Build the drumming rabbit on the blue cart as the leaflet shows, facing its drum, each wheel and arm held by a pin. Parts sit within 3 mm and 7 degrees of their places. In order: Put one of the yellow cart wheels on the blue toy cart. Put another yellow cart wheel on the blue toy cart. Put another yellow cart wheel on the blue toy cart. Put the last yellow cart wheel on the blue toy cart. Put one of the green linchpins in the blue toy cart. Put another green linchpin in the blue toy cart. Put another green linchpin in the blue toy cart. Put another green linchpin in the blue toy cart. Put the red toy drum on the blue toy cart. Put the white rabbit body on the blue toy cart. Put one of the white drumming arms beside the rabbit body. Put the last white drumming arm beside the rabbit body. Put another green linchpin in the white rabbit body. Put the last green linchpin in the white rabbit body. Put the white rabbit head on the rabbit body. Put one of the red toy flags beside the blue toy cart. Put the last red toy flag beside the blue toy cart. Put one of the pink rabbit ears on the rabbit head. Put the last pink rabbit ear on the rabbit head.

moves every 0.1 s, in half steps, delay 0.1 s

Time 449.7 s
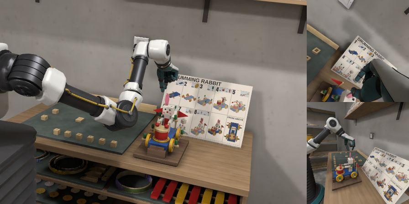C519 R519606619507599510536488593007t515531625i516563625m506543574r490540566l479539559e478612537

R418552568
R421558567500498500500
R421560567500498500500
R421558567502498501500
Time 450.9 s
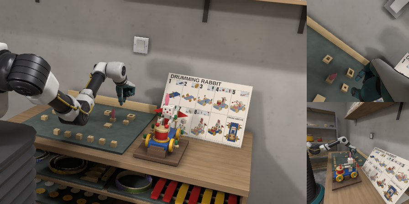C519 R473642660504599512532488594007t515531625i516563625m506543574r490540566l479539559e435619561

R452562538502498501500
R474554518
R492544504
R499526497
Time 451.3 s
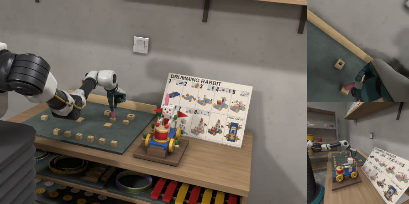C519 R466654667503599512531488594007t515531625i516563625m506543574r490540566l479539559e431617563

R499508497
hold
hold
hold
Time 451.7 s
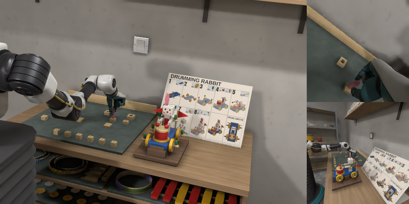C519 R466656667503599512531487594007t515531625i516563625m506543574r490540566l479539559e431617563

hold
Rt500506500i500495500
hold
Rt500506500i500495500
Rt500505500i501494500
Rt500505500i501495500
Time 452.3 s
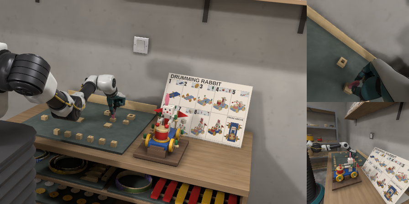C519 R466656667503599512531487594000t515537625i516558626m506543574r490540566l479539559e431617563

Rt500505500i501494500
Rt500504499i500496499
Rt501507497i501492497m500500498r500500498l500500498
Rt501509496i502490495m500500497r500500497
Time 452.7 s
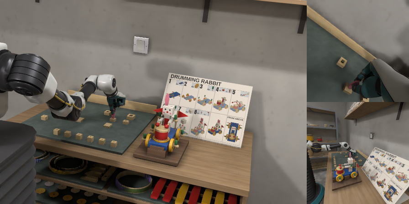C519 R466656667503599512532487594000t515537625i516554626m506543574r490540566l479539559e431617563

Rt501512496i501494497m500500497l501500497
Rm500500497r500500497
Rt501509497i501492497m500500497r500500497l501501497
hold
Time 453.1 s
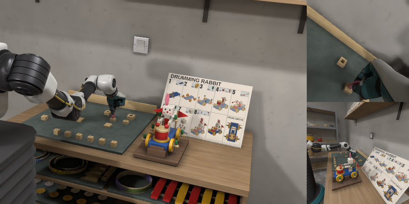C519 R466656667503599512532487594000t515540624i516556626m506543570r490540563l479539556e431617563

Rm500500497r500500497l500500498
R499482497m500500497r500500497l500500498
R499462497
R506440494m500500497r499501498l500501498
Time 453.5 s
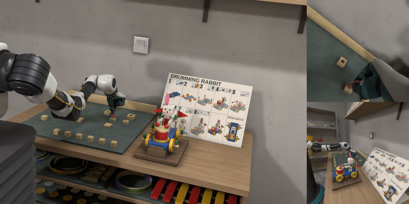C519 R466655667503599512532487594000t515540624i516556626m506544567r491540559l479540553e431617563

R519426483
R539422467497500503500
R560422451496500505500m500501498r500501499l500501499
R574424441495502507500
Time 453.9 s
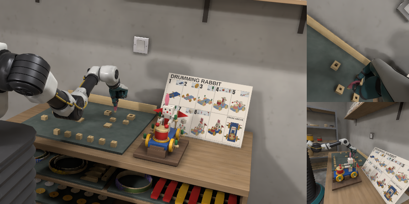C519 R471642663502599512532488594000t515540624i516556626m506544564r490541558l479541552e436617562

R577426438495502507500
R577426438493500508500r500501499
R577426438493500508500
R578428436495500507500
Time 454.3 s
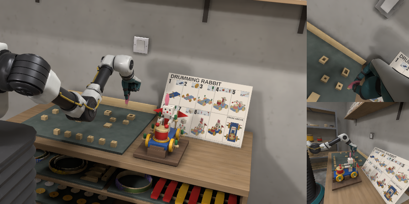C519 R486628651497600508533493594000t515540624i516556626m506545563r490542557l478541551e450614559

R578430436495500507500
R579430435495500507500
R580430435495502509500
R579430435495502509500
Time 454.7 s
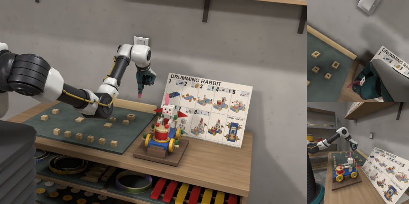C519 R502615639493600505533497594000t515540624i516556626m506545563r490542556l478541551e465607554

R579432435493502508500
R578432436494500506500
R580432435495500507500
R580430435495500507500
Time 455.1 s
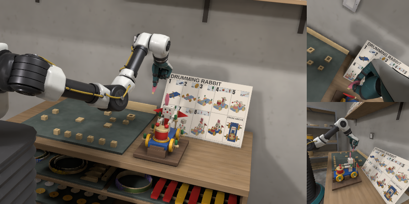C519 R518602626488599501534503594000t515540624i516556626m506545563r490542556l478541551e476595550

R579432435495502507500
R573456439495502507500
R564498444496502505500
R546546459497500503500t502507498r500501499
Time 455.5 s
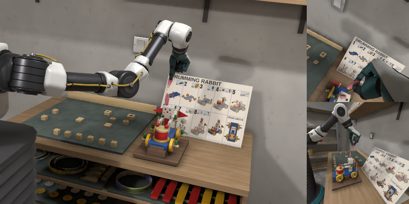C519 R533592614482598499535508594000t515540624i516556626m506545563r490542556l478541551e483583547

R520580480
R495582496
R482562502
R482530502
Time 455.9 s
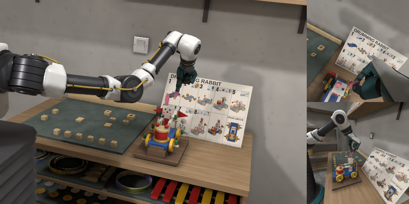C519 R537607611481598497534509593000t515539624i516556626m506545563r490543556l478541551e485592541

hold
R494498498
R497498497
hold
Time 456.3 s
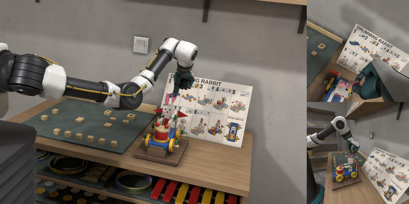C519 R536610611482598498534509593000t515539624i516556626m506545563r490543556l478541551e485594540

hold
R499496497497500503500
R499496497494498504500
R496498499492496504500
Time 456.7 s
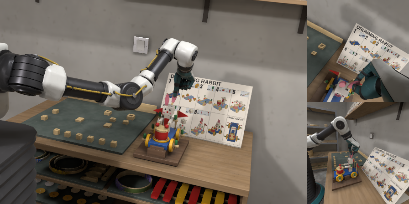C519 R536610611480598496534511593000t515539624i516556626m506545563r490543556l478541551e485592542

R496500501493496502500
R496502499495498502500
R497504497
R497504497
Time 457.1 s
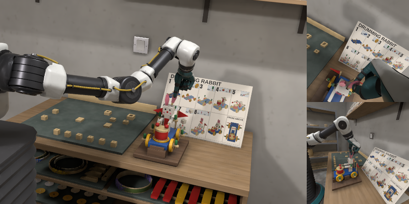C519 R536611611478597492532515593000t515539624i516556626m506545563r490543556l478541551e483589544

R498502499501500498500
R500500500
R500498500501500498500
R497496497504500495500
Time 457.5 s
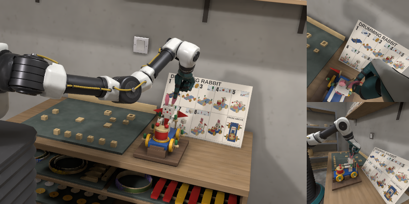C519 R537612612479597492532515594000t515539624i516556626m506545563r490543556l478541551e483589545

R493496495505500493500
R492498493505500491500
R492498493505500491500
R492498493505500491500
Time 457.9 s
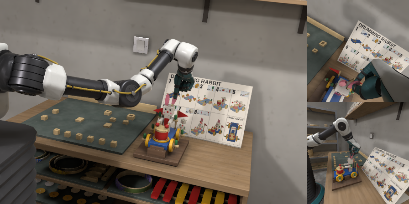C519 R536612611483598495533511594000t515539624i516556626m506545563r490543556l478541551e484595541

R489498494505500491500
R491496495505500491500
R491496495507500492500
R492496493507500492500
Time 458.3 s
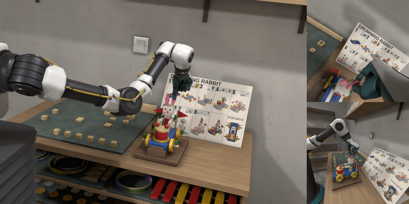C519 R535612611489599498533505594000t515539624i516556626m506545563r490543556l478541551e486600536

R491498495505500493500
R493498495
R494496498501500498500
hold
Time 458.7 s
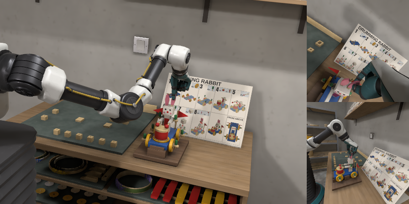C519 R535613610493600501533502594000t515539624i516556626m506545563r490543556l478541551e486602533

hold
hold
R497496497503498497500
R493498495505498493500
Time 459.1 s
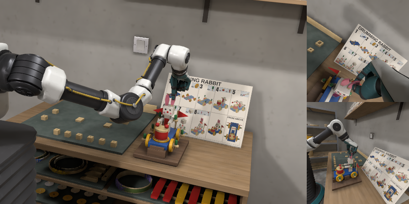C519 R534613610493600501533501594000t515539624i516556626m506545563r490543556l478541551e487602532

R492498493505496491500
R491498495505496491500
R493496495505496491500
R491498497505498491500
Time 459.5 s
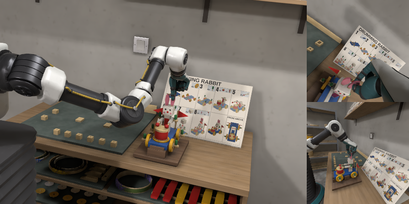C519 R534613610499600504531496595000t515539624i516556626m506545563r490543556l478541551e488605527

R492500497505498493500
R493504495502498494500
R497502497
hold
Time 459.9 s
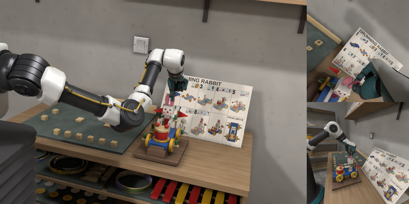C519 R533614610503600506529493595000t515539624i516555626m506545563r490543556l478541551e488606524

hold
hold
hold
Rt501504499i501495498
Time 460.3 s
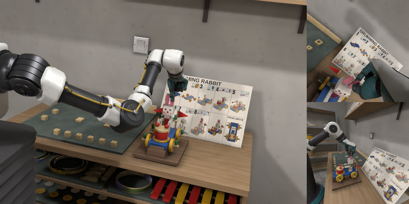C519 R533614610504600506529493595000t515539624i516555626m506545563r490543556l478541551e488606524

Rt500501500i500499500
Rt500498500i500502500
Rt500496500i499504500
Rt500493499i499507499m500500502r500499502l500499501
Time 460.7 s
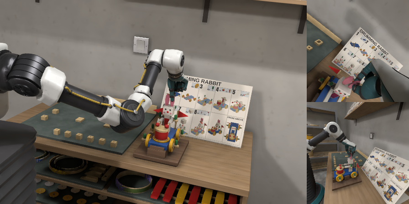C519 R533614610504600506529493595000t515537625i516557626m506545563r490543556l478541551e488606524

Rt500494500m500499505r500498504l500499503
Rt500497500i500503500m500499504l500499503
Rm500499507r500499506l501499505
Rm500500504l500499503
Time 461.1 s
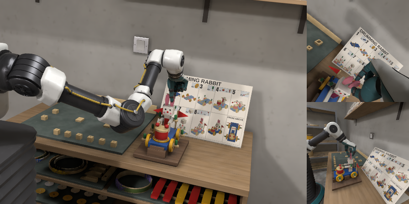C519 R533614610503600506529493595007t515532624i515563625m506544567r490541559l478540554e488606524

Rm500501504r500500504l500500503
Rm500500502l500500502
Rm500500502r500500502
Rm500500502
R497494497t500498500i500501500m500500502r500500502l500500501
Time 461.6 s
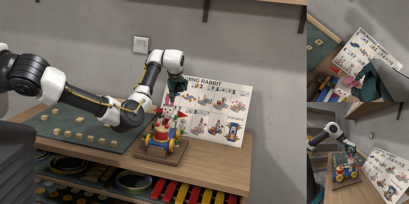C519 R533614610504600506529493595006t515532624i516562626m507543573r490541565l478540558e488606524

R497478497
R497456497
R499438497504500501500
R501430496508498503500l501499501
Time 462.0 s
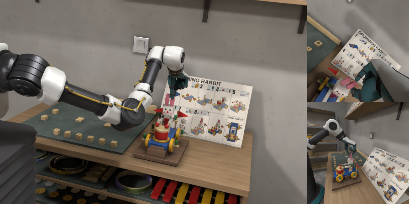C519 R533608610503600507529492595008t515530624i516563626m507543574r490541566l478540559e489604526

R510426491514498507500
R517430487522496514500
R525476483529494519500i499500500
R526532482533494520500
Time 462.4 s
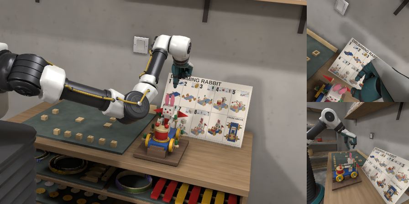C519 R536597608495598520528482594008t515530624i516563626m507543574r490541566l479539560e494597520

R524576481533494520500
R523592483533494520500
R520598486528496516500
R514598490522498514500
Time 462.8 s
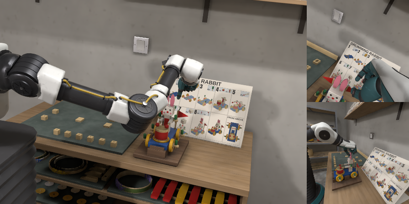C519 R541613606482590539527466590008t515530624i515563626m507543574r490541566l479539560e499595501

R497584497514498509500
R482564502
R478532503
hold
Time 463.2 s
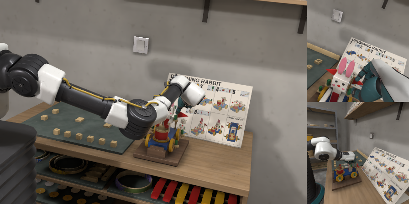C519 R539627606477587544528462588008t515530624i515563626m507543574r490541566l479539560e498598498

hold
hold
hold
R498510499
R498524499
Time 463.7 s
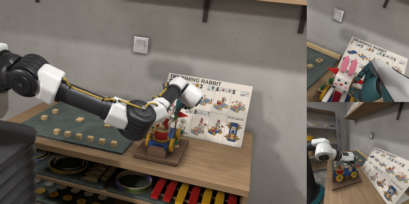C519 R539627606478587544528462588008t515530624i515563626m507543574r490541566l479539560e497598498

R498530499
R496526501
R496516499
hold
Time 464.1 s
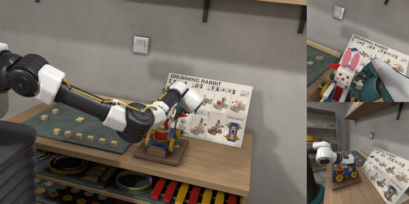C519 R539633607477587544528462588008t515530624i515563626m507543574r490541566l479539560e496602499

hold
hold
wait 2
R496494501
hold
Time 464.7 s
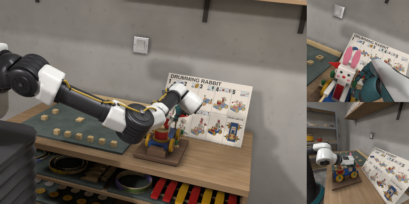C519 R539633607478587544528462588008t515530624i515563626m507543574r490541566l479539560e496602499

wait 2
R496492501
R497488503
R496488505
R497490503
